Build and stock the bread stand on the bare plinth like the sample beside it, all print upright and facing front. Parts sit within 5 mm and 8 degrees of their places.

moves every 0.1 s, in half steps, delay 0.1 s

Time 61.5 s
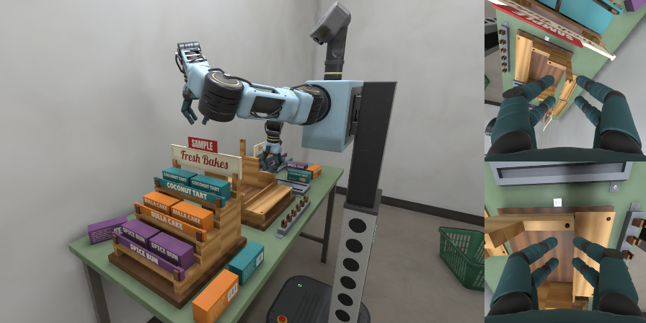C518 R538595533491600504583509445021t519482630i519519631m481519631r481481631e581519593 L464530472505597524402500517030t519523631i519477631m481477631r481523631e492506395

R534472596508500506500e600468542
R526478574
R518486546504500502500
hold
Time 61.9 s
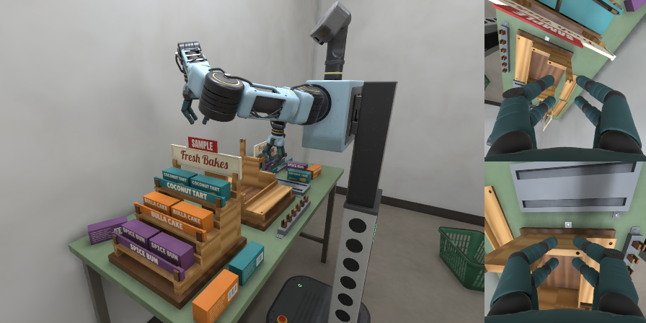C518 R542591546488599507583514446021t519482630i519519631m481519631r481481631e595515599 L464530472505597524402500517030t519523631i519477631m481477631r481523631e492506395

hold
hold
hold
hold
B505494500
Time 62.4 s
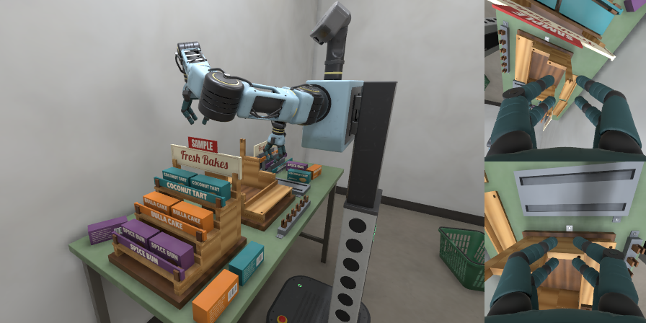C518 R543591547488599508583514446021t519482630i519519631m481519631r481481631e596515599 L464530472505597524402500517030t519523631i519477631m481477631r481523631e492506395

B514484500
B524472501
B531464501
B535459500
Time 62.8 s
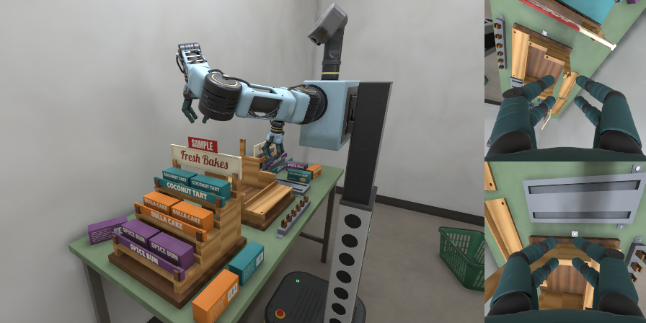C518 R541591557488599508583514446021t519482630i519519631m481519631r481481631e595515607 L463530481505597524401500517030t519523631i519477631m481477631r481523631e491506404

B534460500
B530465500
B522474500
B512486500
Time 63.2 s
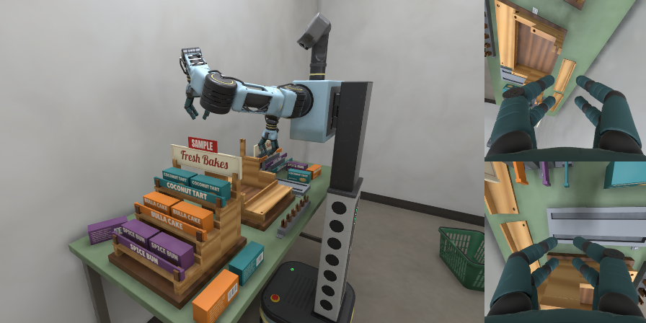C518 R537592582488599507583514446021t519482630i519519631m481519631r481481631e591515633 L459530507505597523402500517030t519523631i519477631m481477631r481523631e487506428

hold
hold
hold
hold
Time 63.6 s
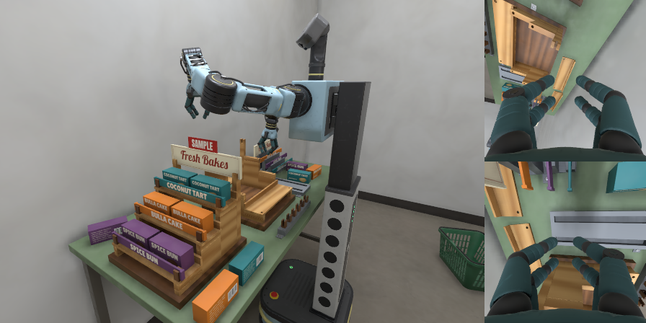C518 R538591581488599508583514446021t519482630i519519631m481519631r481481631e591515634 L459530506504597524401500517030t519523631i519477631m481477631r481523631e487506429

hold
hold
hold
hold
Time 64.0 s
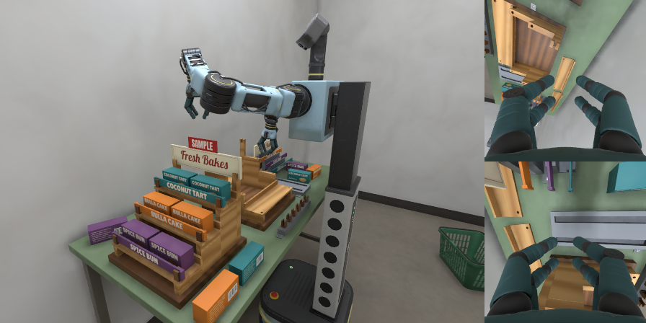C518 R537591582489599508583514446021t519482630i519519631m481519631r481481631e591515634 L459530507505597524402501517030t519523631i519477631m481477631r481523631e487506430

hold
hold
hold
hold
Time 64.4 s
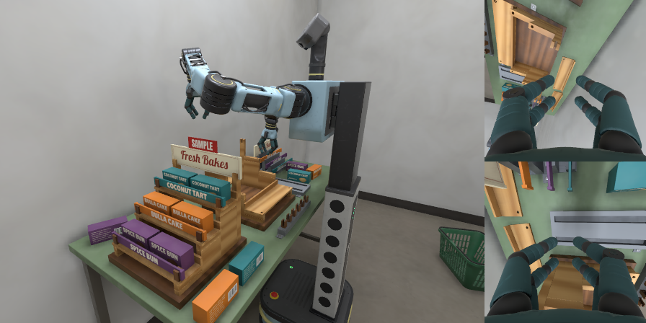C518 R537591582488599508583514446021t519482630i519519631m481519631r481481631e591515634 L459530506505597524402500517030t519523631i519477631m481477631r481523631e487506430

hold
R496498516
R490496534
R478488560502500502500
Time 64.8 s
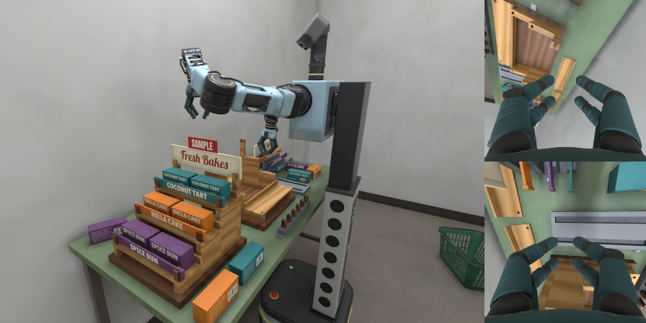C518 R537591583488599508583514446021t519482630i519519631m481519631r481481631e591515634 L459530506505597524402500517030t519523631i519477631m481477631r481523631e487506430

R470476582502500504500
R458462604504500506500
R453454620504500508500
R445458630506500508500
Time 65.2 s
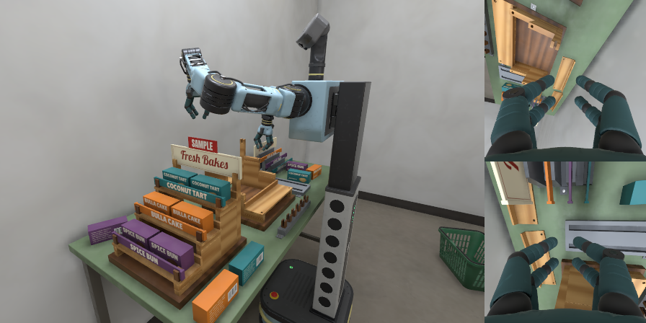C518 R530586599486599509583517446021t519482630i519519631m481519631r481481631e599513635 L459530507505597524402500517030t519523631i519477631m481477631r481523631e487506430

R441468636506500508500
R441486642506500508500e506492500
R443500644506500508500
R449516646506500510500
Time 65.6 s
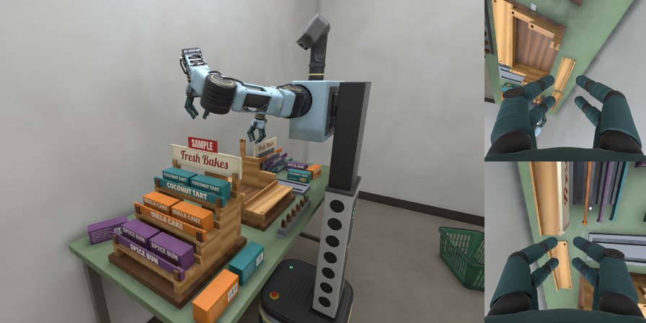C518 R520583622482598511582521447021t519482631i519519631m481519631r481481631e602512636 L459530507505597524402500517030t519523631i519477631m481477631r481523631e487506430

R453530644508500510500
R457554636508500510500
R463576624508500510500
R470602600508500510500
